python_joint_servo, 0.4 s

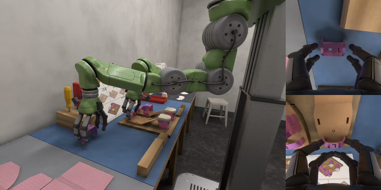R joints -51 23 27 64 121 133 89, 462 205 52, 24 1 -97, 0 100 1, 50, tips 17 -31 145, 18 35 146, -18 5 140, -18 -5 140. L joints 29 2 74 27 46 -129 108, 502 435 43, 0 0 -100, 2 -100 0, 80, tips 18 48 146, 18 -48 147, -18 -47 146, -18 48 147. Torso joints 649. Base. Camera 107 835 347, 39 -88 -26, -91 -42 4
right.servo_j([-0.892, 0.407, 0.477, 1.116, 2.105, 2.318, 1.553])
right.gripper.move(0.050)
right.move_thumb(0.017, -0.031, 0.145)
right.move_index(0.018, 0.035, 0.146)
right.move_middle(-0.018, 0.005, 0.140)
right.move_ring(-0.018, -0.005, 0.140)
left.servo_j([0.510, 0.032, 1.294, 0.471, 0.805, -2.251, 1.885])
left.gripper.move(0.080)
left.move_thumb(0.018, 0.048, 0.146)
left.move_index(0.018, -0.048, 0.147)
left.move_middle(-0.018, -0.047, 0.146)
left.move_ring(-0.018, 0.048, 0.147)
torso.move(0.649)
base.move(0.000, 0.000, 0.000)

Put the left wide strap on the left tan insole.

right.servo_j([-0.893, 0.410, 0.468, 1.109, 2.107, 2.312, 1.558])
right.gripper.move(0.035)
right.move_thumb(0.018, -0.018, 0.142)
right.move_index(0.018, 0.015, 0.141)
right.move_middle(-0.018, -0.004, 0.135)
right.move_ring(-0.018, 0.005, 0.135)
left.servo_j([0.510, 0.035, 1.292, 0.469, 0.806, -2.251, 1.885])
left.gripper.move(0.070)
left.move_thumb(0.018, 0.041, 0.146)
left.move_index(0.018, -0.041, 0.147)
left.move_middle(-0.018, -0.039, 0.146)
left.move_ring(-0.018, 0.041, 0.147)
torso.move(0.648)
